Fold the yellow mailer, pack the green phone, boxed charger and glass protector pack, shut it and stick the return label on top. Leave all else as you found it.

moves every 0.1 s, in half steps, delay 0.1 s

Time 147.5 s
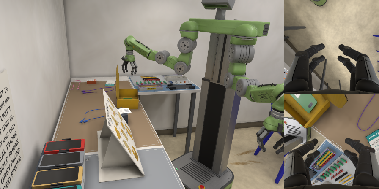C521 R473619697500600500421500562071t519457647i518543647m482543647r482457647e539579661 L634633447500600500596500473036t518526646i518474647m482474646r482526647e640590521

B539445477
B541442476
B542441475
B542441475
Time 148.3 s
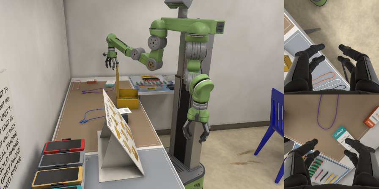C521 R433619733500600500430500571071t519457647i518543647m482543647r482457647e493579690 L562632465500600500592500461036t518526646i518474647m482474646r482526647e574590538

B530458482
B525464485
B521471488
B516479491
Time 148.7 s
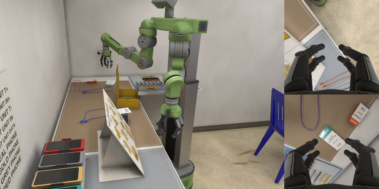C521 R418619749500600500434500575071t519457647i518543647m482543647r482457647e476579703 L533632474500600500590500456036t518526646i518474647m482474646r482526647e549590547

B509488494
hold
hold
hold
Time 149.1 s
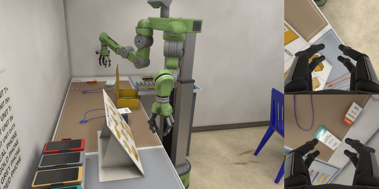C521 R414619755500600500435500576071t519457647i518543647m482543647r482457647e471579707 L523632478500600500589500454036t518526646i518474647m482474646r482526647e540590550

hold
hold
hold
hold
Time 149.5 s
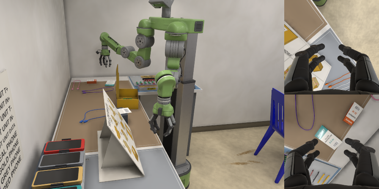C521 R415619754500600500435500576071t519457647i518543647m482543647r482457647e471579707 L524633477500600500589500454036t518526646i518474647m482474646r482526647e541590550

hold
hold
hold
R469526506500514500500
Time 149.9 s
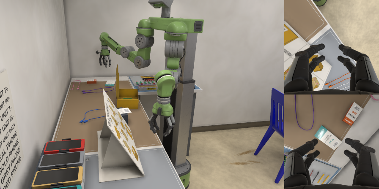C521 R415619754500600500435500576071t519457647i518543647m482543647r482457647e471579707 L524632478500600500589500454036t518526646i518474647m482474646r482526647e541590550

R434554511500530500500
R414568514500538500500
R412568515501538501500
R415566515501538501500
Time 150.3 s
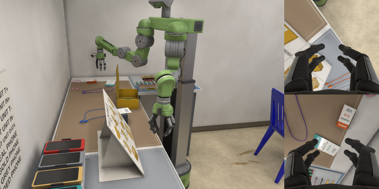C521 R402629757501600499451501587071t519457647i518543647m482543647r482456647e463581711 L524633478500600500589500454036t518526646i518474647m482474646r482526647e541590550

R418564515503538503500
R418564512503538503500
R422562511503536503500
R448540508504524504500
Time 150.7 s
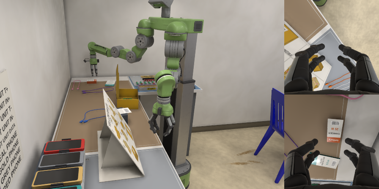C521 R387641759502600499473502596071t519457647i518544647m482543647r482456647e449580716 L524632478500600500589500454036t518526646i518474647m482474646r482526647e541590550

hold
R497500500501502504500
R504496499
hold
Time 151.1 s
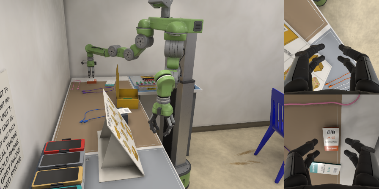C521 R380647760501600500483500599071t519457647i518544647m482543647r482456647e444578718 L524632478500600500589500454036t518526646i518474647m482474646r482526647e541590550

hold
hold
hold
R500498500
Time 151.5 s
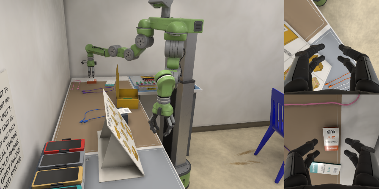C521 R380647760500600500483500599071t519457647i518544647m482543647r482456647e444579718 L524632478500600500589500454036t518526646i518474647m482474646r482526647e541590550

hold
R501496499
hold
R501498499
hold
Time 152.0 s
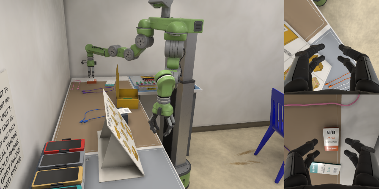C521 R379646760500600500483500599071t519457647i518544647m482543647r482456647e444578718 L524632478500600500589500454036t518526646i518474647m482474646r482526647e541590550

R501514499
R503544497
R503558497
R501550499
R501538501501500501500
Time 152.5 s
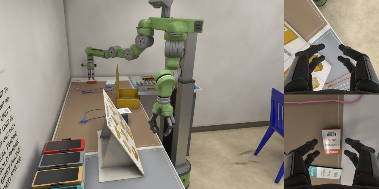C521 R379654760500600499483501599071t519457647i518544647m482543647r482456647e443581718 L524632478500600500589500454036t518526646i518474647m482474646r482526647e541590550

R503534500
R503524500
R501510499
hold
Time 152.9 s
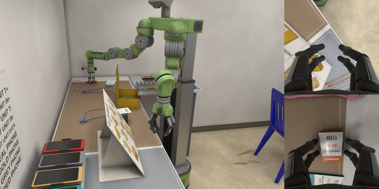C521 R379661760500600500483500599071t519457647i518544647m482543647r482456647e443584719 L524632478500600500589500454036t518526646i518474647m482474646r482526647e541590550

hold
R503498500t500505500i500495500m500495500r500505500
hold
Rm500495500r500505500
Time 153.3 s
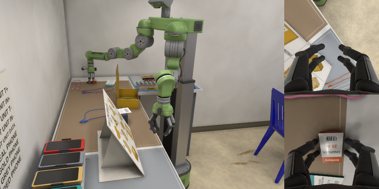C521 R379662760500600500483500599067t519459647i518541647m482541647r482459647e443584719 L524632478500600500589500454036t518526646i518474647m482474646r482526647e541590550

Rt500505500i500495500m500495500r500505500
Rt500505500i500495500m500495500r500505500
Rt500505500i500495500m500495500r500505500
Rt500506500i500495500m500495500r500505500
